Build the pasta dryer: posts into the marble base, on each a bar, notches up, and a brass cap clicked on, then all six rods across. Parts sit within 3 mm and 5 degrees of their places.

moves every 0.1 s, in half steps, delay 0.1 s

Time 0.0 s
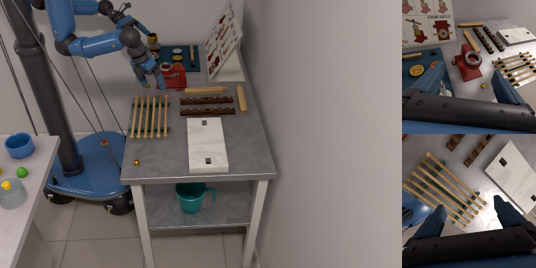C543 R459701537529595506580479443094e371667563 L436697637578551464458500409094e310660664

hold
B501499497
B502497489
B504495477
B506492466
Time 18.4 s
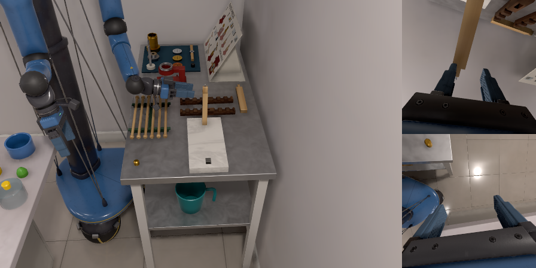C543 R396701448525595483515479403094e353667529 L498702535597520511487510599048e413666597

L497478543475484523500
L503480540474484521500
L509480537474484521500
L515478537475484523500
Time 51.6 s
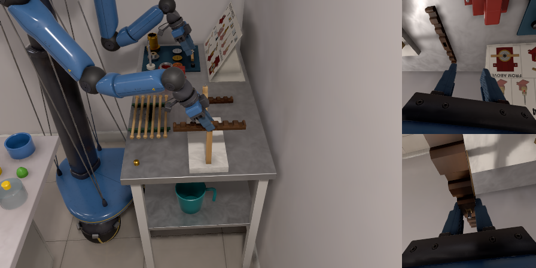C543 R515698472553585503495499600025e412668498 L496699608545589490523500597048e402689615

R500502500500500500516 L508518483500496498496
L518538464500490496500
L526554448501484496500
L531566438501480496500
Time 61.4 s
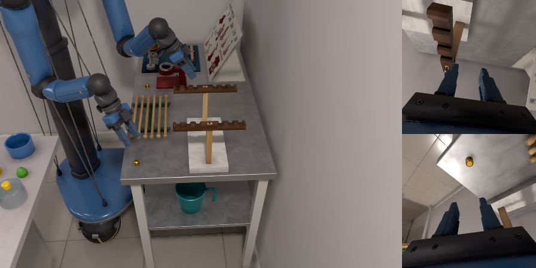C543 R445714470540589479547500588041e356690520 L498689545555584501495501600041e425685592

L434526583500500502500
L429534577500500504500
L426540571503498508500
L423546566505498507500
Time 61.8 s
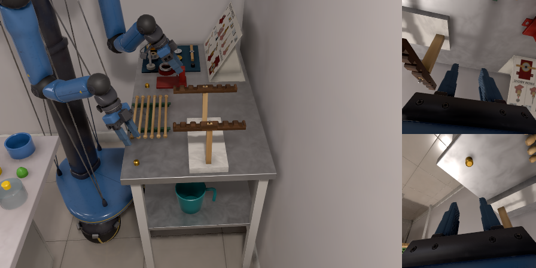C543 R445714470540589479547500588041e356690520 L483695562553585501495501600041e410689610

L423550562503498508500
L425552562503498510500
L429552563503498510500
L431554565501500508500
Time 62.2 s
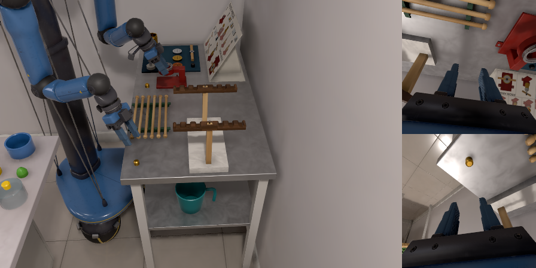C543 R445714470540589479547500588041e356690520 L466706576547588504494498600041e395688629

L434554567499500506500
L436554568499500506500
L436554570499500506500
L438554572499500506500
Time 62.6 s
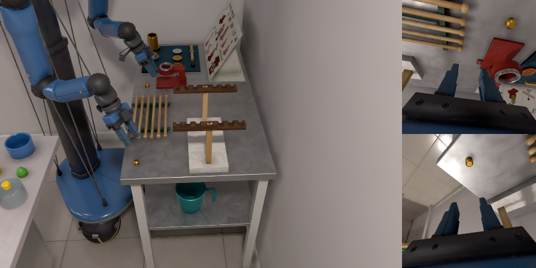C543 R445714470540589479547500588041e356690520 L452718591543590504494499600041e380679649

L442552570499500506500
L446548567499500506500
L456540556499500504500
L469528540499500504500
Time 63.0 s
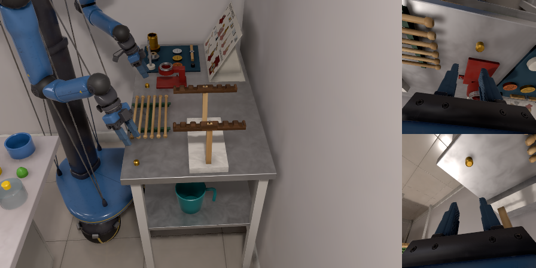C543 R445714470540589479547500588041e356690520 L439729606539592503494499600041e365665662

L484514520
L495504505
hold
hold
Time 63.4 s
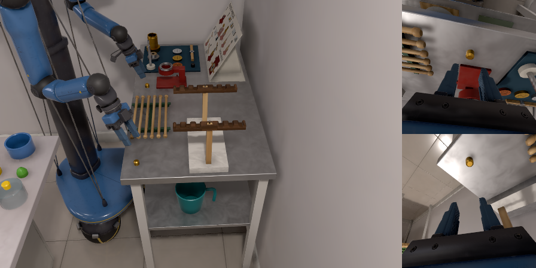C543 R445714470540589479547500588041e356690520 L436732610538593502494500600041e355660659

L504520501
L508542501
L512556501
L516560500
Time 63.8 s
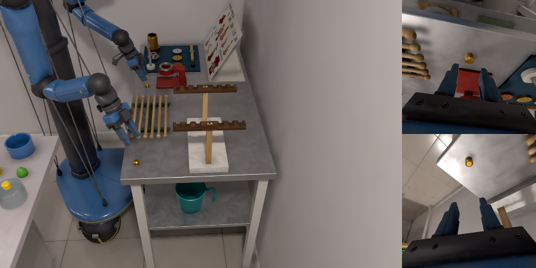C543 R445714470540589479547500588041e356690520 L437738610538593502494500600041e354661655

L516550500
L512536501
L508518501
hold
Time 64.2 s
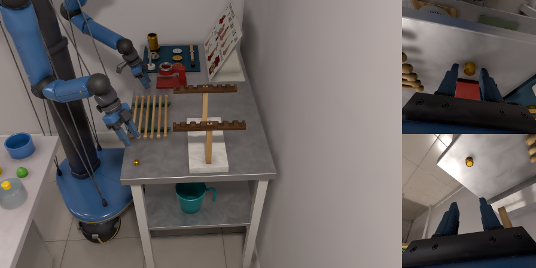C543 R445714470540589479547500588041e356690520 L440748610538593502494500600041e352666644

hold
hold
hold
L500500500500500500460
L500500500500500500460
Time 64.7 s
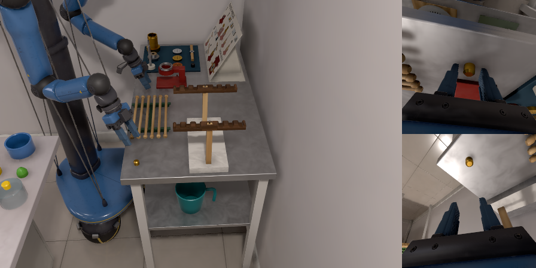C543 R445714470540589479547500588041e356690520 L441748610538593502494500600041e352666643

L500500500500500500460
hold
L500500500500500500467
hold
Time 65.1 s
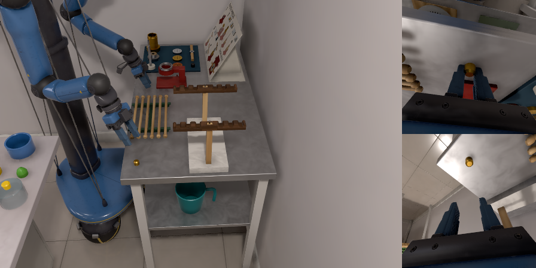C543 R445714470540589479547500588041e356690520 L441748610538593502494500600021e352666643

L500494500
L500472498
L497448492500502502500
L495436472501508508500
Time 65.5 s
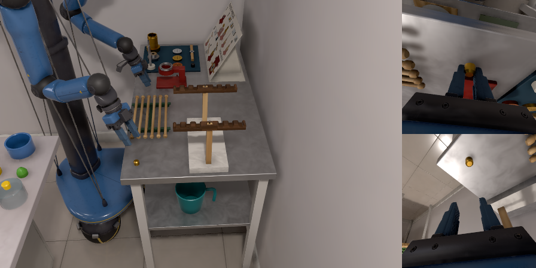C543 R445714470540589479547500588041e356690520 L440744610537593502494500600020e352665644

L496432450501512512500
L508430437503516510500
L525430428501518508500
L543432424500520504500
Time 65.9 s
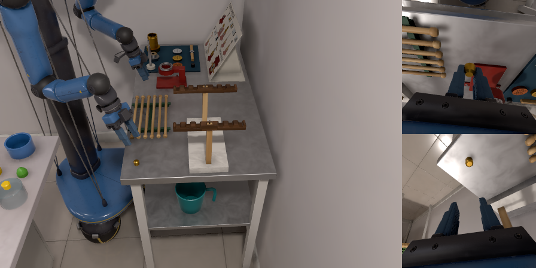C543 R445714470540589479547500588041e356690520 L441729599531595500505498600020e364669655

L555434425500520500500
L564438428500518496500
L570442433497518492500
L575444436497518490500
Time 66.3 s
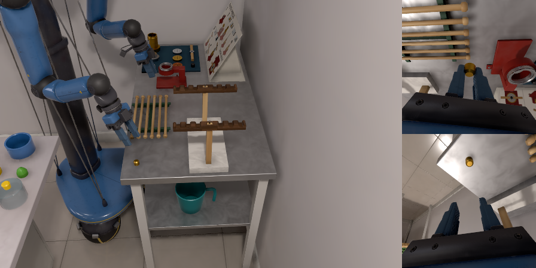C543 R445714470540589479547500588041e356690520 L454715583532595495519499598020e380681642

L577446438497516490500
L579448438497516490500
L581450436497516492500
L579452434497518492500
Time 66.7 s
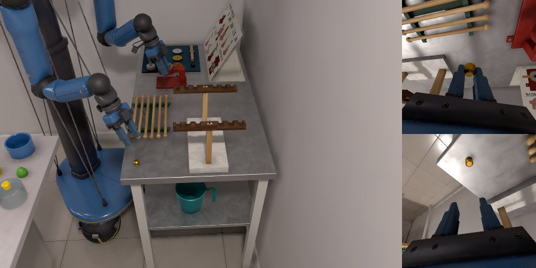C543 R445714470540589479547500588041e356690520 L471704569537592489531499595020e396688625

L577454434499518494500
L576456432500520496500
L576460428498520496500
L576464426500520498500
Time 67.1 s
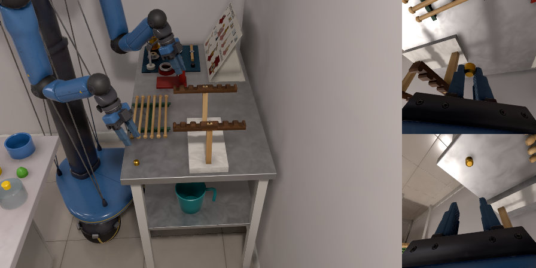C543 R445714470540589479547500588041e356690520 L488694554538591482545499589020e415689608

L574466427500522500500
L571470425500522504500
L569474425500522504500
L556480435502518504500
